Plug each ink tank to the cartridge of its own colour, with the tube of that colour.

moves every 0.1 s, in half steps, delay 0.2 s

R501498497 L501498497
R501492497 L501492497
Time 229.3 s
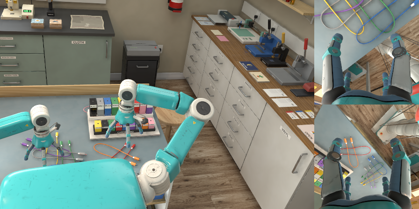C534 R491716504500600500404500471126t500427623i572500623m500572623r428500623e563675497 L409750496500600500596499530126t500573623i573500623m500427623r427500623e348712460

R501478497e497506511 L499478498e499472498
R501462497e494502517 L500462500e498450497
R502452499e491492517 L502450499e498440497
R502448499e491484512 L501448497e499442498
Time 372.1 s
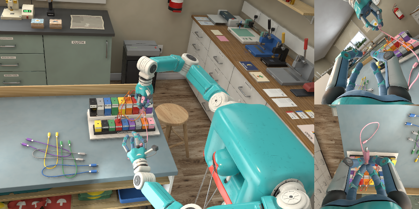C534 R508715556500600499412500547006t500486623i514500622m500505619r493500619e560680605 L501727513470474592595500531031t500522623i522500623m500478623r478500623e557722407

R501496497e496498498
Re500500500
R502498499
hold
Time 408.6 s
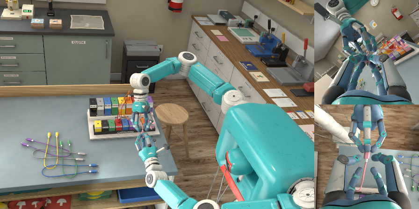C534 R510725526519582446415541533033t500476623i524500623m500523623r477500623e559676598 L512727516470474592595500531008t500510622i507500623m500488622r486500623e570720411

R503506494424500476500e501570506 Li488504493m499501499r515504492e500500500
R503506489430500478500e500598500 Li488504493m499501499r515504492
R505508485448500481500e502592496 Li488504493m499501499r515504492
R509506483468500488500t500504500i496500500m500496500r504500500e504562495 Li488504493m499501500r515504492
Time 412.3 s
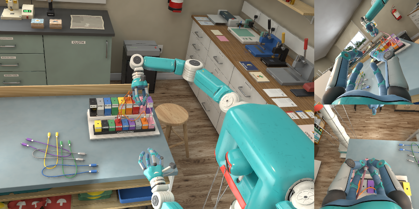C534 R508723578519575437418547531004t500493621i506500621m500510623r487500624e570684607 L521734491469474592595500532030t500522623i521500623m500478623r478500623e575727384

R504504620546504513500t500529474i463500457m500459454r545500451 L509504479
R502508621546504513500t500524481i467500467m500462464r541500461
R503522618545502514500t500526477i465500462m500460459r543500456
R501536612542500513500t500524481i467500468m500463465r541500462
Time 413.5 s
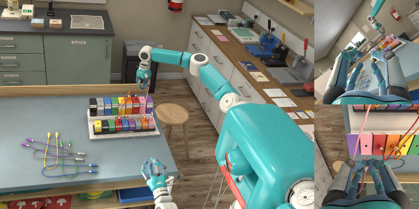C534 R508738633500600500414500551004t500493621i506500621m500510623r487500624e576680609 L523736485470474592595500532030t500522623i521500623m500478623r478500623e577727379

hold
hold
R499498498
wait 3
R502484508500502500500
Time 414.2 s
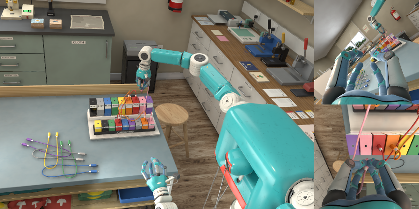C534 R507738633500600500414500551004t500493621i506500621m500510623r487500624e576680609 L523736485470474592595500532030t500522623i521500623m500478623r478500623e577727379

R502472515
R501478511
hold
hold
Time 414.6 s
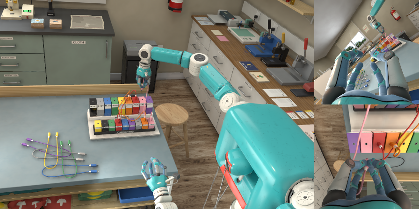C534 R507734635500600500415500552004t500493621i506500621m500510623r487500624e575679609 L523736485470474592595500532030t500522623i521500623m500478623r478500623e577727379

R504508486506500494500
R506522474513500490500
R509530463516500488500
R511532462516500488500
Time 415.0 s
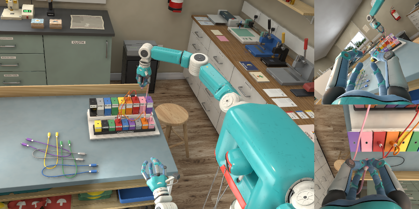C534 R508736633502600503415500552004t500493621i506500621m500510623r487500624e576679609 L523736485470474592595500532030t500522623i521500623m500478623r478500623e577727379

R507532468514500492500 L503498501
R504530479507500496500
R502522492
R501512502
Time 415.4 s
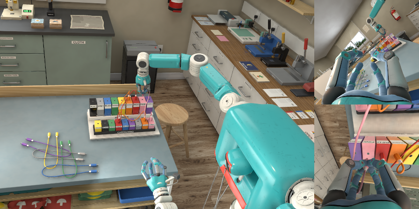C534 R509743626509599514415501552004t500493621i506500621m500510623r487500624e576681609 L523736485470474592595500532030t500522623i521500623m500478623r478500623e577727379

R501506506
R501506506
R500510504501500497500
R501516502t500524481i467500468m500463465r541500462
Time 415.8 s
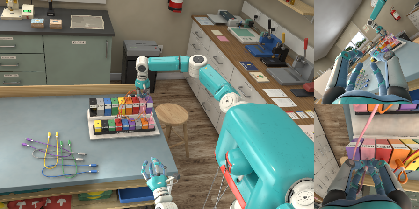C534 R509746626510599514415501552004t500493621i506500621m500510623r487500624e575682609 L523736485470474592595500532030t500522623i521500623m500478623r478500623e577727379

R501516502t500527477i464500462m500460459r543500456
Rt500529473i462500456m500458452r545500449
Rt500530471i461500453m500458449r546500446
Rt500530472
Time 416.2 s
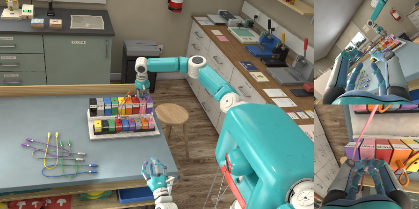C534 R509747626510598515415501552003t500493621i506500621m500510623r487500624e574683609 L523736485470474592595500532030t500522623i521500623m500478623r478500623e577727379

R504512502m500458450
R504520502498500497500
R503528505
R503534505500500496500
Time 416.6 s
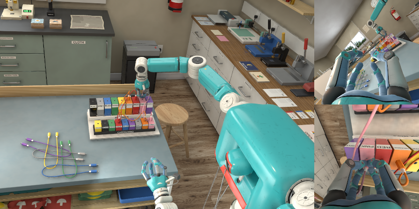C534 R509747626510598515415501552003t500493620i506500621m500510622r487500624e574683609 L523736485470474592595500532030t500522623i521500623m500478623r478500623e577727379

R503532505
R503534505
R504534507498500497500
hold
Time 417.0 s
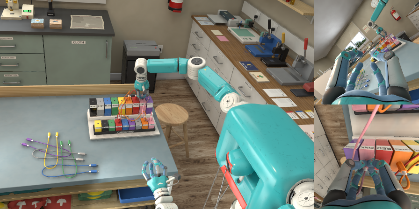C534 R509749626511598515415502552003t500493620i505500620m500510622r487500624e573685608 L523736484470474592595500532030t500522623i521500623m500478623r478500623e577727379

hold
R503524505
R502514503499500498500
R501504502
R503496501500500500500
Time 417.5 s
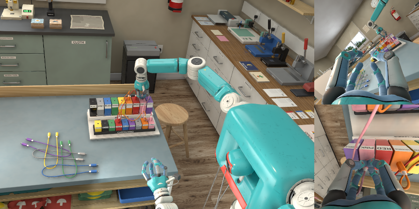C534 R509749626512598514415502553003t500493620i505500620m500510622r487500624e573684608 L523736485470474592595500532030t500522623i521500623m500478623r478500623e577727379

R503494501
Rt500528475i463500458m500459454r545500450
Rt500524481i467500467m500463464r542500461
Rt500525480i466500466m500462463r542500459
Rt500526478i465500463m500461460r543500456
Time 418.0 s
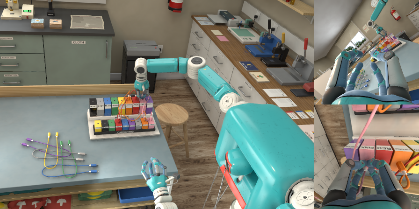C534 R509748626512598514415502552003t500493620i505500621m500510622r487500624e574684609 L523736485470474592595500532030t500522623i521500623m500478623r478500623e577727379

Rt500519485i472500475m500468472r536500469
R501498502t500505496i491500493m500487491r517500489
Rt500489502i511500502m500507500r496500498
Rt500488503i514500503m500510501r494500499
Rt500488503i515500503m500511501r493500499
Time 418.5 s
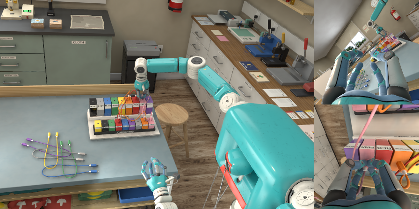C534 R509748626512598514415503553006t500491621i507500621m500511622r486500624e574684608 L523736485470474592595500532030t500522623i521500623m500478623r478500623e577727379

Rt500494501i509500502m500507501
Rt500499500i503500500m500502500r498500500
R502494499t500497499i503500499m500504500r496500500
R502480499t500495500i505500500m500506500r494500501
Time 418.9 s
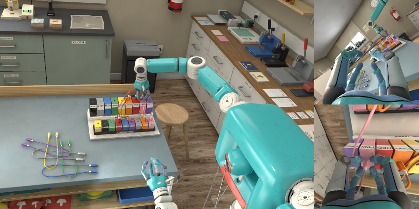C534 R509748626512598514415503553028t500479623i521500624m500520623r480500623e574684608 L523736485470474592595500532030t500522623i521500623m500478623r478500623e577727379

R502460499m500505500
R502434499500500504500
R503416501499500510500i502500500
R503414501499500514500
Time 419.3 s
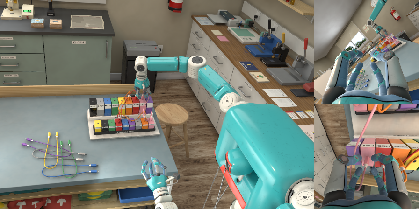C534 R509743626511598514415502552037t500475623i524500623m500525623r475500623e575680609 L523736485470474592595500532030t500522623i521500623m500478623r478500623e577727379

R503422501501500518500
R503444501499500514500
R503462501499500510500
R502480499
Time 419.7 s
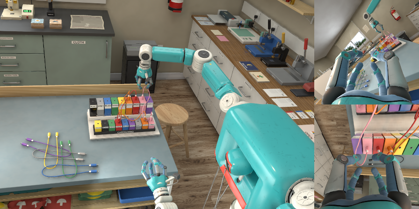C534 R509726626500599515415492553038t500475623i526500623m500525623r474500624e581671610 L523736485470474592595500531030t500522623i521500623m500478623r478500623e577727379

R502492499
hold
hold
hold
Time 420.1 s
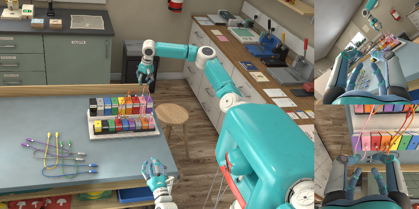C534 R509722626497599514416490553038t500474623i526500623m500525623r474500624e583669610 L523736485470474592595500532030t500522623i521500623m500478623r478500623e577727379

hold
B504500499
B516500497
B530500495
B542500493
B551500491
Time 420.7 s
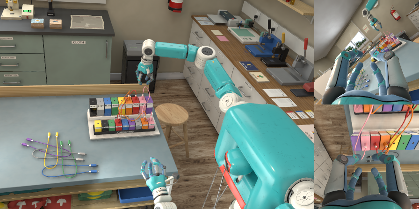C534 R504722626497599514416490553038t500474623i526500623m500525623r474500624e577669609 L517735485470474592595501531030t500522623i521500623m500478623r478500623e570727378

B552500491
B547500492
B537499496
B523499498
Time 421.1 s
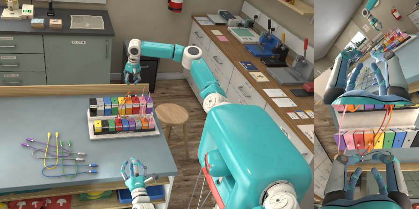C534 R488723624498599514417491555038t500474623i526500623m500525623r474500624e560669605 L497736482472474593596500528030t500522623i521500623m500478623r478500623e546727374

B512499503
B516499506
B529499508
B541499511
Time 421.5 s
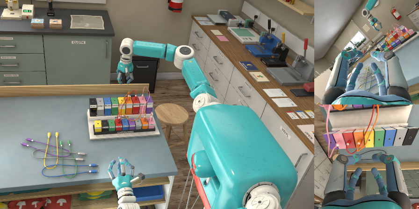C534 R481722623498599514418490556038t500474623i526500623m500525623r474500624e553669604 L489735482474474593596501527030t500522623i521500623m500478623r478500623e537727373

B549500515
B551500517
B547501515
R508494502501500502500 B538502512
